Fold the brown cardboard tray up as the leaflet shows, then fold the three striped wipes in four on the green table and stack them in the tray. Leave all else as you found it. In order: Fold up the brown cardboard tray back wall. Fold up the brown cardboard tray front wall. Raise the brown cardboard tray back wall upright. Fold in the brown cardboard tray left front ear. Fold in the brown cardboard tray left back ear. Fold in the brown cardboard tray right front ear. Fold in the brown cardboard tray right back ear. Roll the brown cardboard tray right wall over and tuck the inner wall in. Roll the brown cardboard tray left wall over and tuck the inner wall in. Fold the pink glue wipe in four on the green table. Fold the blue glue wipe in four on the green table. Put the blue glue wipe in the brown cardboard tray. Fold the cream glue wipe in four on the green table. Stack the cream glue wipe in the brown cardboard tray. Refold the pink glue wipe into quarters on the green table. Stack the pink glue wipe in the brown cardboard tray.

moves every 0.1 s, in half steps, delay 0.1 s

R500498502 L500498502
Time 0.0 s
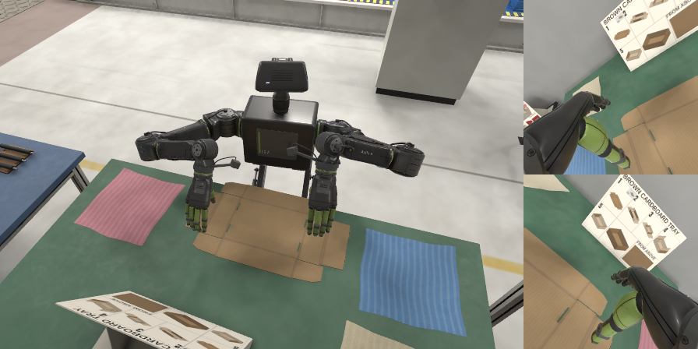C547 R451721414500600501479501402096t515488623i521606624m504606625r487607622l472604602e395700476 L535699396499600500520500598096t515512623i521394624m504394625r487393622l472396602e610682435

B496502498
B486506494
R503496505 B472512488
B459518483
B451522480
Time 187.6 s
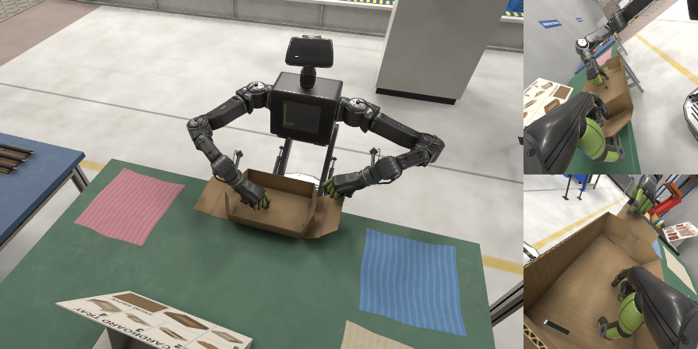C547 R490749445501600499595498468042t515508618i515588620m506544574r490540566l478539559e433713516 L562731441480598502598520491024t519481606i517426607m506457574r490460566l479461559e652710478

L476480509499508494500t501500500
L476482509499508494500
Re503506497 L473482511499508496500e478484481
L473482511499508496500
L473482511499510494500t499500500
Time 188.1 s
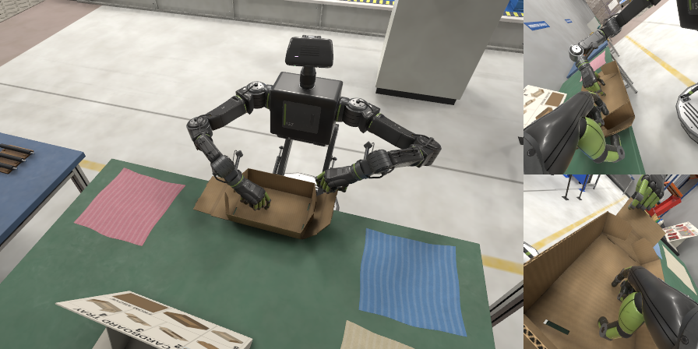C547 R490749445502600499595498468042t515508618i515588621m506544574r490540566l478539559e433713516 L557726444485599503597515483025t519481606i517426607m506457574r490460566l479461559e646708473

Ri500499502 L471486510499510494500
L471488510499506496500
Rt501500500i500498502 L471488510498504498500
L471488510
L472490508
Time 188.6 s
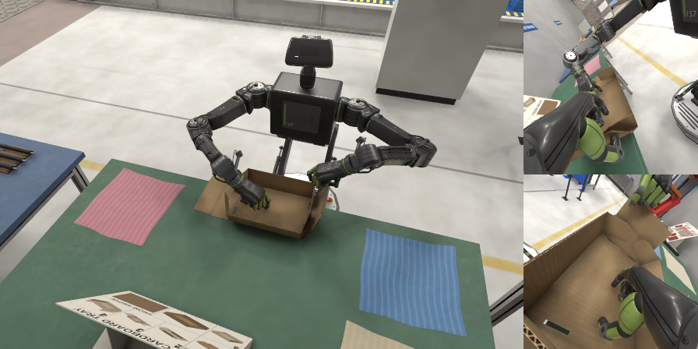C547 R490749445502600499595497468042t515508618i515587621m506544574r490540566l478539559e433713516 L550723447490599502597511476025t518481606i517426607m506457574r490460566l479461559e639705467

L471492510
Rt501501500 L469494510
L469496510
Ri500499501 L469496510
L469498510
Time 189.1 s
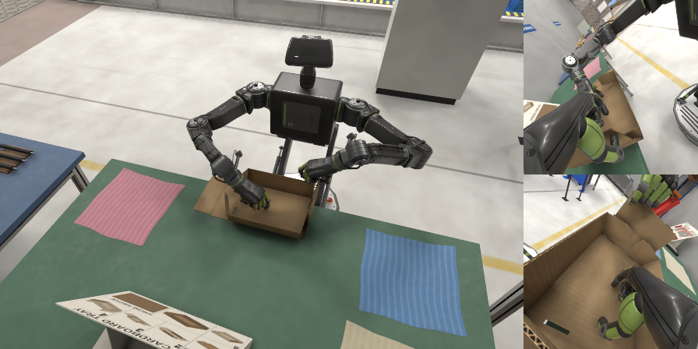C547 R490749445503600499595497468042t515509618i515587621m506544574r490540566l478539559e433713516 L542721450490599502597511476025t518481606i517426607m506457574r490460566l479461559e633704464

L472498508
Ri499499500 L476500507
L483500504
L491500502
Rt500501500 L496500501
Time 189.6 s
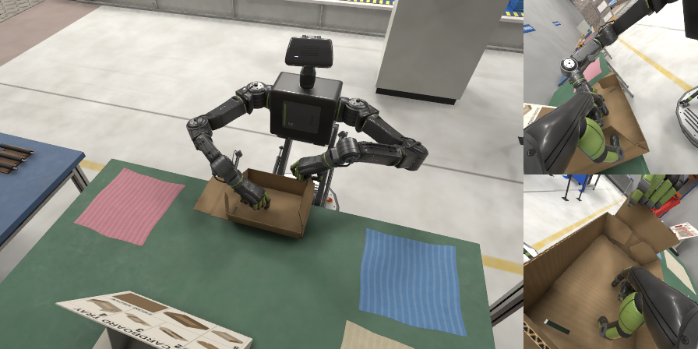C547 R490749445502600499595497468042t515509618i515588621m506544574r490540566l478539559e433713516 L535721452490599502597510476025t518481606i517426607m506457574r490460566l479461559e629703462

Ri500498501
Lt501499500
hold
Rt501500500
L496500501500500498500
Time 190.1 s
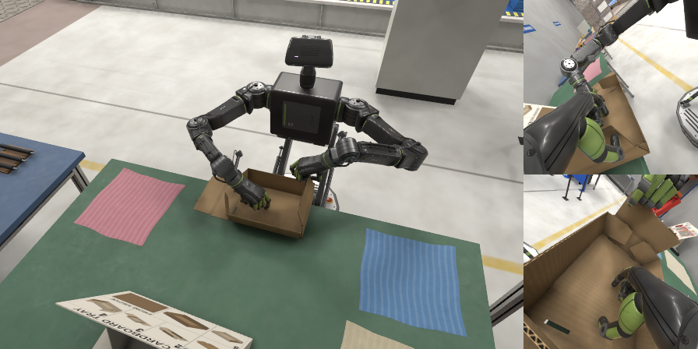C547 R490749445502600499595498468042t515509618i515588621m506544574r490540566l478539559e433713516 L535721452490599502597511476025t518481606i517426607m506457574r490460566l479461559e629703462

L491502502e494488499
L485502501499500496500t500499499e489488496
Rt500501500 L483502502497500493500
Ri500497501 L481504502
L483506504
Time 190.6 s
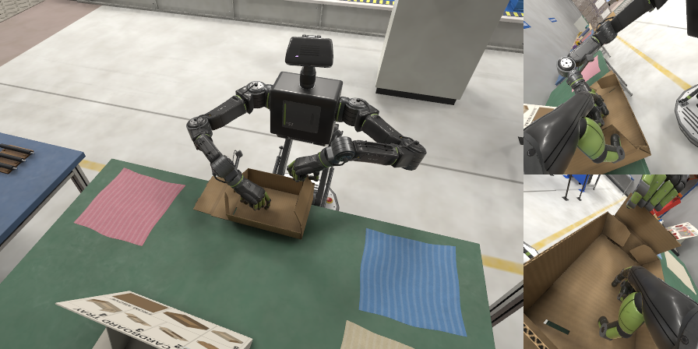C547 R490749445502600499595498468042t515509618i515588621m506544574r490540566l478539559e433713516 L533721452493600502597507476025t519481606i517426607m506457574r490460566l479461559e626701461

L485506503
L485508503t500498499
L483508504
L483510504
L485512503
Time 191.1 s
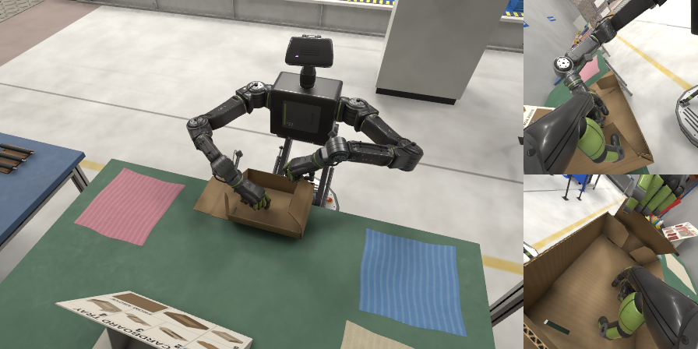C547 R490749445502600499595498468042t515509618i515588621m506544574r490540566l478539559e433713516 L529723454493600501597507476024t519481606i517426607m506456575r490460566l479461559e623701460

L487512503t501499500
L489510502
Ri501497502 L491506502
L494504501
Lt499500500
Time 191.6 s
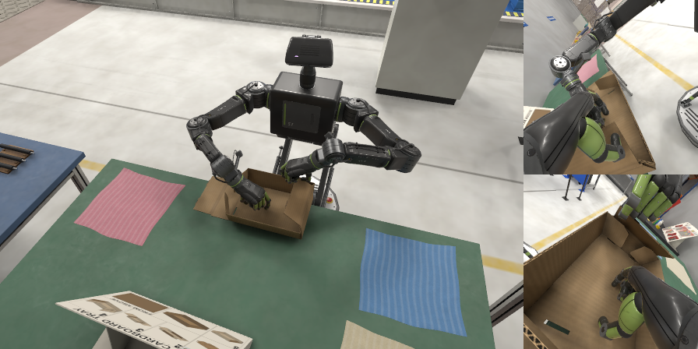C547 R490749445502600499595498468041t515509618i515587621m506544574r490540566l478539559e433713516 L527725454493600501597507476024t520480606i517426607m506456575r490460566l479461559e622702459

hold
hold
L496504499t498500500
L496508501
Ri500498501 L494512501
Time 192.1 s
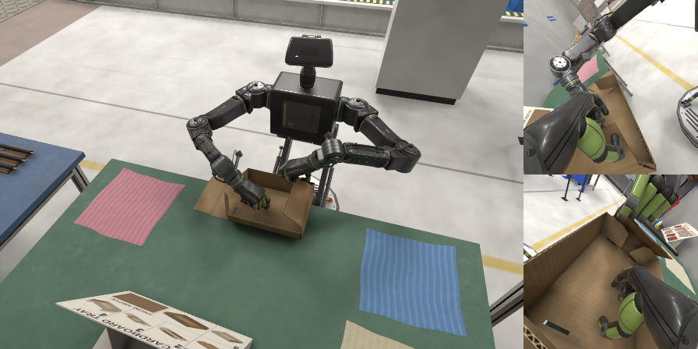C547 R490749445503600498595497468041t515510618i515587621m506544574r490540566l478539559e433713516 L526726454493600501597507476025t519481606i517426607m506456575r490460566l479461559e621702459

L494514501
Rt501500500 L492516500
L494516501t499500501
L494516501
Ri500498500 L494518501
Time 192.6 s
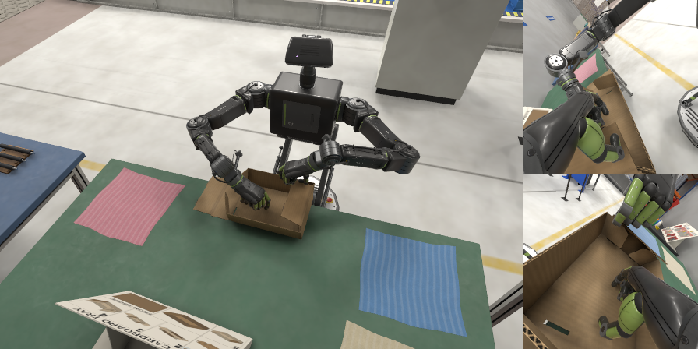C547 R490749445503600498595497468041t515510618i515587621m506544574r490540566l478539559e433713516 L525729455493600501597507476024t518480606i517426607m506456575r490460566l479461559e621704459

L492520500t500501501
L492522500
L494524501
L494528501t499500501
R496526501 L494526499
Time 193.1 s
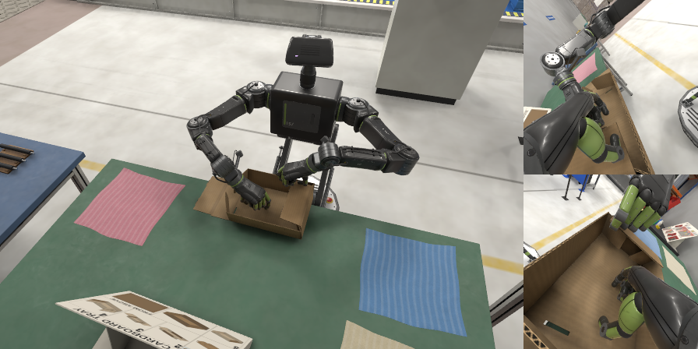C547 R490749445502600499595498468041t515510617i515587620m506544574r490540566l478539559e433713516 L524731455493600501597507476025t518481606i517426607m506456575r490460566l479461559e620705458

L494528501
hold
Ri501499502 L492528498
hold
R496528501 Lt500501502
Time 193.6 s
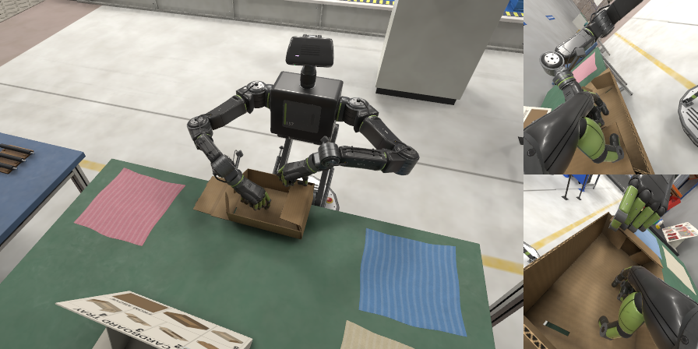C547 R490749445502600498595498468040t515510618i515587621m506544574r490540566l478539559e433713516 L524731455493600500597506476024t518480606i517426607m506456575r490460566l479461559e620705458

L492526498504500501500t500502502
L492522498506500501500
Ri501500501 L495516497
L499506496504502501500t499501502e502502500
L505496495504502501500e509492504
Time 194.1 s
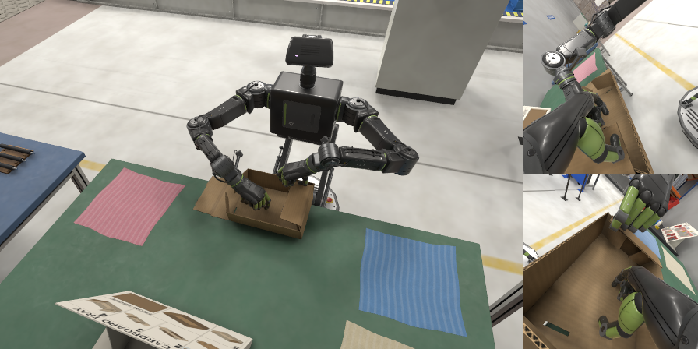C547 R490749445502600498595497467040t515510617i515587621m506544574r490540566l478539559e433713516 L524731455493600502597507476025t518481606i517426607m506456575r490460566l479461559e620705458

R495528503 L512488492e511494504
L518482492
Ri501499502 L519480490
R497526503 L520484492t499501500
L522486491
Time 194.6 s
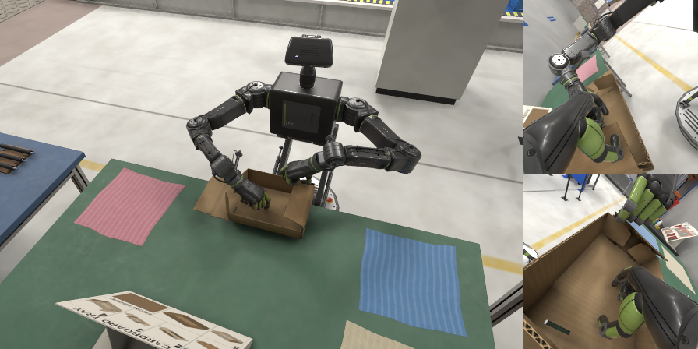C547 R490749445503600498595497467040t516511617i515588621m506544574r490540566l478539559e433713516 L528727454493600503597508476025t517481607i517426607m506456575r490460566l479461559e622703459

Ri501499501 L524490491500502498500
R497526503 L524494491
Rt499500500 L524496491500502498500
L526498491498504498500t500499499
L526498491498504498500
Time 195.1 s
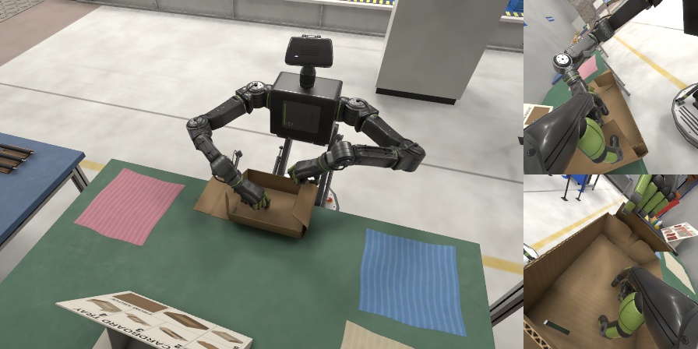C547 R490749445503600498594497467040t516511617i515588621m506544574r490540566l478539559e433713516 L535725451494600503596506474026t517482607i517426607m506457574r490460566l479461559e626703461

L527496489500504498500
L525496489
Ri500499501 L523494487500502498500
Rt498500500 L521492486499502496500
L517488485499502496500
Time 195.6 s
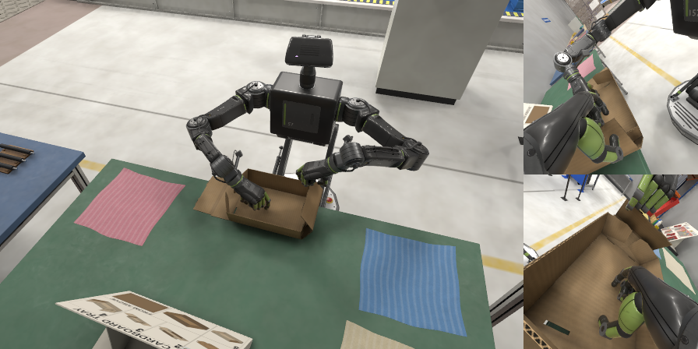C547 R490749445503600498594497467040t515511617i515587621m506544574r490540566l478539559e433713516 L542723448496600503596505471025t517481606i517426607m506457574r490460566l479461559e630703462

L514484485
L512480484500504498500
L511478486498504498500e494482499
L511478486499502496500
L511480486499502496500
